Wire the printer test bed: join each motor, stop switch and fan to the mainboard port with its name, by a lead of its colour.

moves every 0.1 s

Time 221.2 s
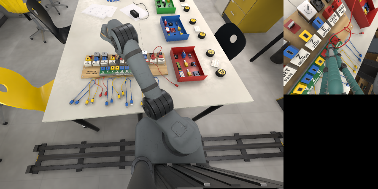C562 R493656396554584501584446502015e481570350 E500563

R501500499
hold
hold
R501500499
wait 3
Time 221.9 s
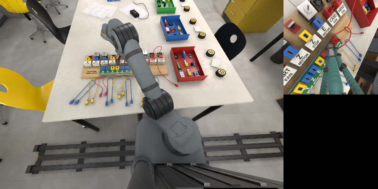C562 R493656395554584500584446502015e481570349 E500563

R501500499500500500510
R501500499500500500505
hold
hold
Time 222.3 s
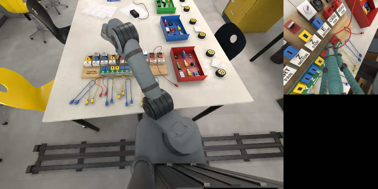C562 R493656395554584501584446502019e481569349 E500563

hold
R501499500500500501500
R501496499500499503481
R501497499500499503500
R501499500
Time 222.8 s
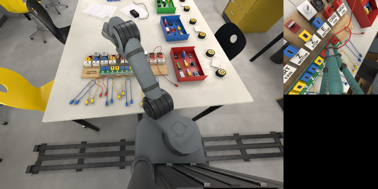C562 R494655395551586501586449503016e483567348 E500563

hold
R500500500
hold
hold
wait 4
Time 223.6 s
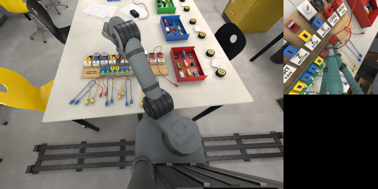C562 R494655395551586501586449503015e483567349 E500563

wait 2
R500502500
R500503500
R500505500
R500506500
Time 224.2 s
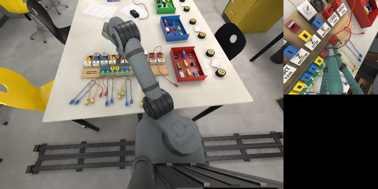C562 R494656396551586501586449503015e482567349 E500563

R500507500500500501500
hold
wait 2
R500508500
R500510500
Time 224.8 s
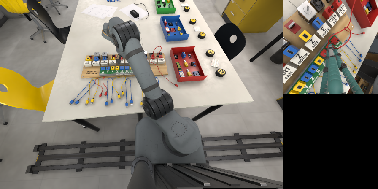C562 R494656396551586502586449502015e482567349 E500563

hold
hold
hold
hold
R500510499
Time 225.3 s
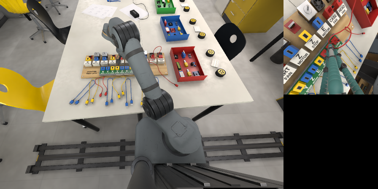C562 R494656396551586502586448503015e482567349 E500563

R499511499
hold
hold
R499511499
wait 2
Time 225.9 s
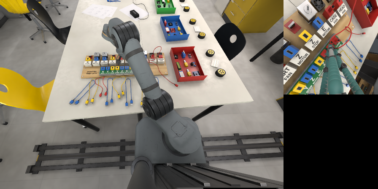C562 R493657396552586503586448502015e482568349 E500563

hold
R500505499
R500500499
R500499499
R500499499
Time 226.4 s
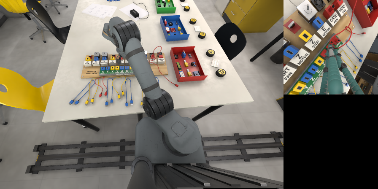C562 R494656395551586502586449503015e483567348 E500563

hold
R500499499
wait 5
R500499499500500500510
R500499499500500500505
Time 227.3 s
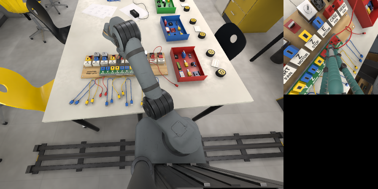C562 R494656395550587502586450503015e483566348 E500563

hold
hold
R499499501500500500504
R498495500
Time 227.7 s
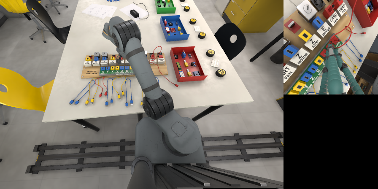C562 R494656395550587502586450503020e483566348 E500563

R497492500500500503500
R499493500499500510500
R504495501499500516500
R507496502499500519500
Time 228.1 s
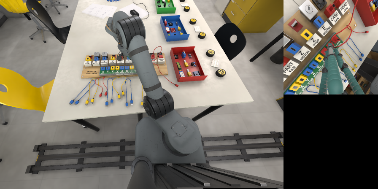C562 R494653395539592501592461504024e489561347 E500563

R506497501499501520500
R506497501499501520500
R506497501500500519500
R506497501500500516500
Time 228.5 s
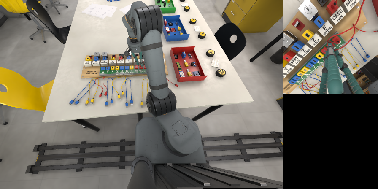C562 R496652395511599501599489504024e503553345 E500563

R504497501500500512500
R502499501
hold
hold
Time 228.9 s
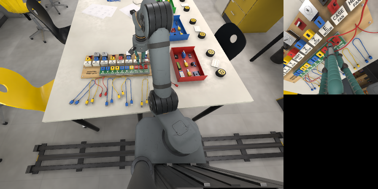C562 R497652395500600501600500504024e508551345 E500563

hold
R500502499499500500484
R500505498498500501500
hold
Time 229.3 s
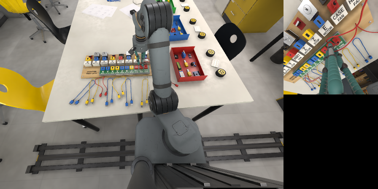C562 R497653395500600499600500504018e509551346 E500563

R501502499499500500500
R500501499
hold
hold
R500504500
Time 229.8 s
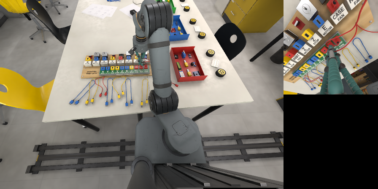C562 R497653395500600498600500504006e509552346 E500563

R500507499
R500509499
R500510500
R500511500
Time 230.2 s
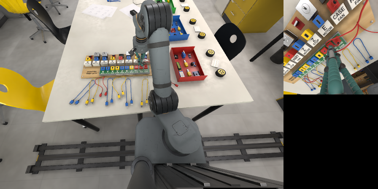C562 R497654396500600499600500504008e508552347 E500563

R500512499
R500512499
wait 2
R500511499
R500506499
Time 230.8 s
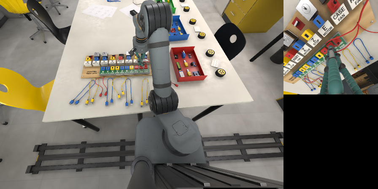C562 R497654396500600499600500504008e508552347 E500563

R500502499
hold
R500501499
hold
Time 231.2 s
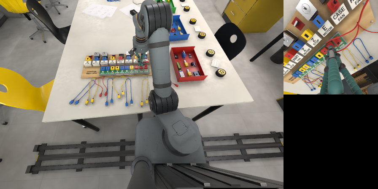C562 R497654395500600499600500504008e508552346 E500563

hold
R500501499500500500505
hold
hold
hold
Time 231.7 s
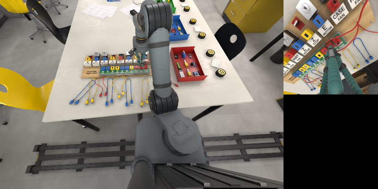C562 R497654395500600499600500504012e508552346 E500563

R501499500499500500513
R501495500
R501487501500499501500
R500478500500497502500
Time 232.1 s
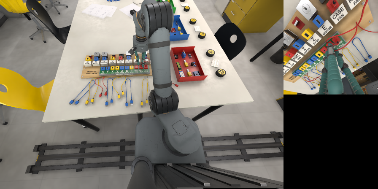C562 R497653395500600498600500504025e509551345 E500563

R501473500500493503500
R502473499500488505500
R504475498499485506500
R506477497498484507500
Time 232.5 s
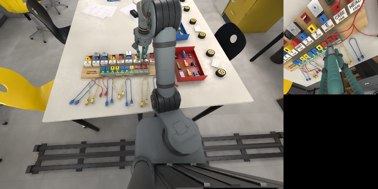C562 R498640394493600497598507520025e514547342 E500563

R508479497498483507500
R509481496497483507500
R510483495497483507500
R512486495496482507500
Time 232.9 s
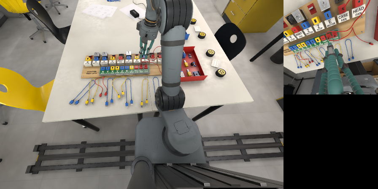C562 R502631392484598491588518543025e521546342 E500563

R513488494496482507500
R514490494495483506500
R515491493495483506500
R516493492495482506500
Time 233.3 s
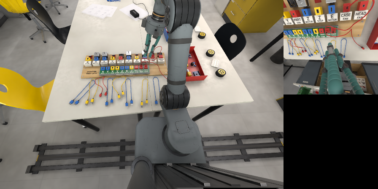C562 R507627390479596481575528560025e529548347 E500563

R517495492494482505500
R517496492494483504500
R518498492494483504500
R519500491493482504500
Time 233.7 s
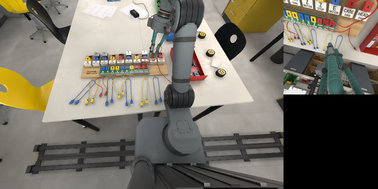C562 R514625387478592468554538575025e534552353 E500563

R519502491493482504500
R518504491493483504500
R519505490493483503500
R519506490492482502500
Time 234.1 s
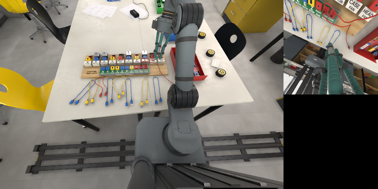C562 R523626382484587453529550582025e538558359 E500563

R519507490492482501500
R519509491492482501500
R519511491492483501500
R518513490492483501500
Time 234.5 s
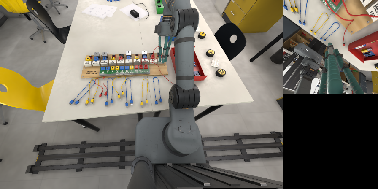C562 R531629378496580440506560580025e538565364 E500563

R518513491493482500500
R518514491493482499500
R516516491493483498500
R516518491492483498500
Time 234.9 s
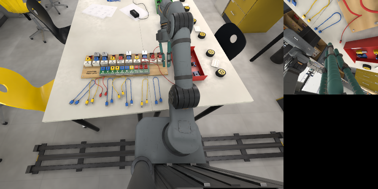C562 R538634375511574434489567573025e535569367 E500563

R515519492493482498500
R514519493493482498500
R513520492494483497500
R512522493494483496500
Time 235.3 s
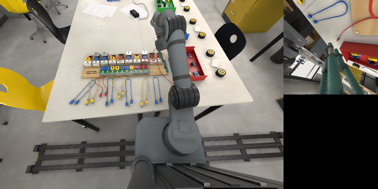C562 R545644371533564431472577558025e530573369 E500563

R510523493494483496500
R509524493494483496500
R508524494495483496500
R507524494496484496500
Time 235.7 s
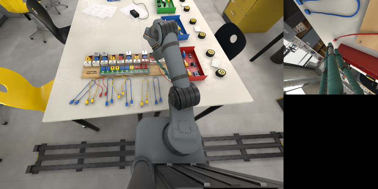C562 R549654368554555436464583542025e523579369 E500563

R505521495497487496500
R503515497498491498500
R502508499499495499500
R501503500
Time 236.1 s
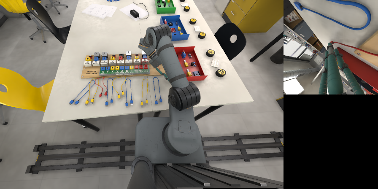C562 R551661366565550443462587533025e518583369 E500563

R500501500
hold
hold
R506501494500499500494
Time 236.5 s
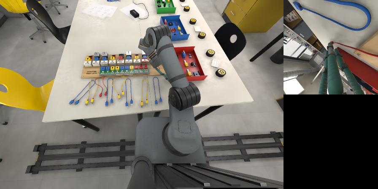C562 R551661366565550444462586533025e518583369 E500563

R513502489500498500500
R516505487500498500500
R514509488
R509511492500499500500
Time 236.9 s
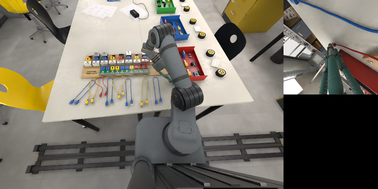C562 R557663361567550445462587532019e520581368 E500563

R505511495
R502508498
R501505500500500500481
R501503501
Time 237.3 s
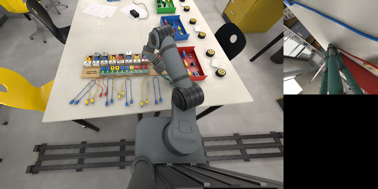C562 R558667360567550445462587532016e521583369 E500563

R501503501
hold
hold
hold
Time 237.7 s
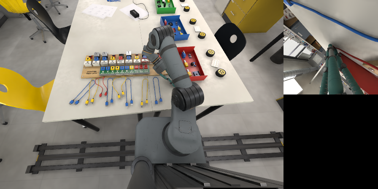C562 R558667360567550445462587532015e521583369 E500563

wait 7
R501499501500500501500
R501494502500501501500
R501485502502504502500
R501477502504507503500
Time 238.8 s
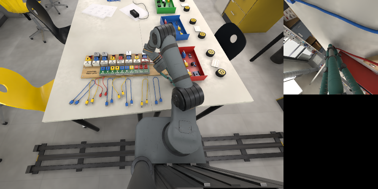C562 R559664361565551444461586534015e523580368 E500563

R503473502505511505500
R503472503506514506500
R503472505507516507500
R503473505507516506500
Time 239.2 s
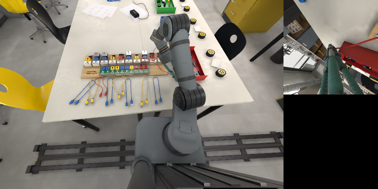C562 R560654362551561440461579547015e534568364 E500563

R502474506508516506500
R501475507508516505500
R501476508509516504500
R501477508509515504500
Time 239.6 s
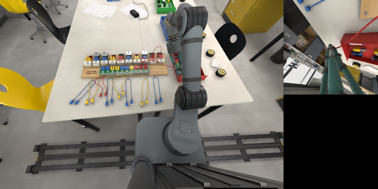C562 R560643365530572438468569565015e544559359 E500563

R500478509509516504500
R499480510509516503500
R498481511510516502500
R497482512510516502500
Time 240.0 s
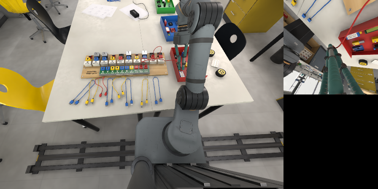C562 R560632369511583446485555582015e551554353 E500563

R497483512510516502500
R496485513510516501500
R495486515511516500500
R494487515511516499500
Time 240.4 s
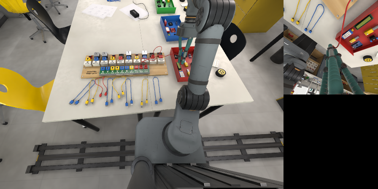C562 R558625375498591459505541591015e555550348 E500563

R494489516510516499500
R493490516510516499500
R492492518510516498500
R491493518510515497500
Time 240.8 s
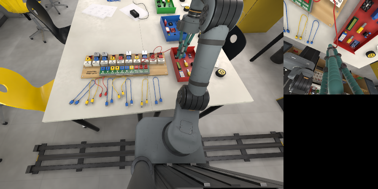C562 R556621382492596474528527592015e555546343 E500563

R490495519510515496500
R490496519510516495500
R490498519510516495500
R489499520510516495500
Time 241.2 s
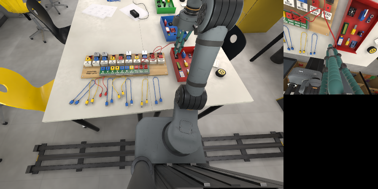C562 R551620390495599490551511585015e551544339 E500563

R489502520509516494500
R489504520509516493500
R488506520508516493500
R488507520508516493500
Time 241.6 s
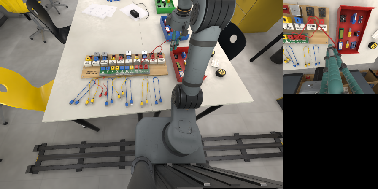C562 R547621399504600503570495572015e544543339 E500563

R488510520507516492500e484504506
R487512520507516492500
R488514520507516492500
R487516518506516491500
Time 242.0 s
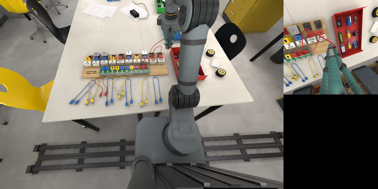C562 R542626407518598510583480552015e536545343 E500563

R488519518505516490500
R489521517505516490500
R489524516504516490500
R490526514504516490500
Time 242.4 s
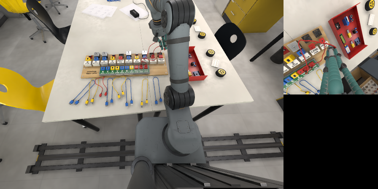C562 R537634414533594510588466532015e524553352 E500563

R491528512503515490500
R492527510502514491500
R494521507502510493500
R497514504502506495500
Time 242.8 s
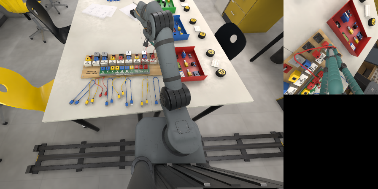C562 R534646419548587504587452510015e514566362 E500563

R499506501501503498500
hold
hold
R500500500
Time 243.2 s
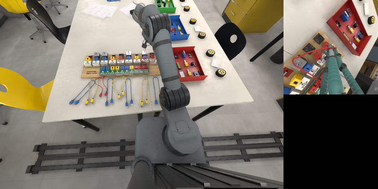C562 R533647420550587503586450507015e513568363 E500563

R501500500
R507502502501501499500
R513504503502502498500
R514508503502502498500
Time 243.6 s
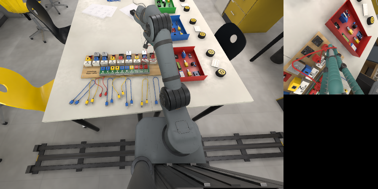C562 R537649421552586504585448505015e514568364 E500563

R509511502
R499509500501501499500
R490505499
R486501499
